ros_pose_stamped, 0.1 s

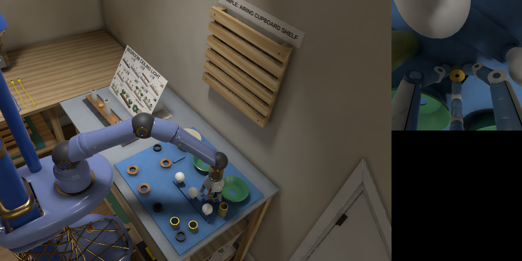R 535 -351 25, -1 0 -100, -2 100 0, 22, tips 0 -19 146, 17 10 147, -16 9 146. Base. Camera -52 -881 1200, 46 54 -70, 81 -58 8
pose: {position: {x: 0.5353, y: -0.3508, z: 0.0255}, orientation: {x: 0.010, y: -1.000, z: 0.000, w: 0.003}}
gripper: {position: 0.0221}
thumb: {thumb_x: 0.0000, thumb_y: -0.0187, thumb_z: 0.1461}
index: {index_x: 0.0174, index_y: 0.0097, index_z: 0.1466}
middle: {middle_x: -0.0161, middle_y: 0.0091, middle_z: 0.1463}
base: {forward: 0.0000, left: 0.0000, turn_left: 0.000}

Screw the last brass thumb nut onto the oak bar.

pose: {position: {x: 0.5349, y: -0.3505, z: 0.0262}, orientation: {x: 0.010, y: -1.000, z: 0.000, w: 0.003}}
gripper: {position: 0.0055}
thumb: {thumb_x: 0.0000, thumb_y: -0.0055, thumb_z: 0.1412}
index: {index_x: 0.0018, index_y: 0.0008, index_z: 0.1387}
middle: {middle_x: -0.0022, middle_y: 0.0011, middle_z: 0.1387}
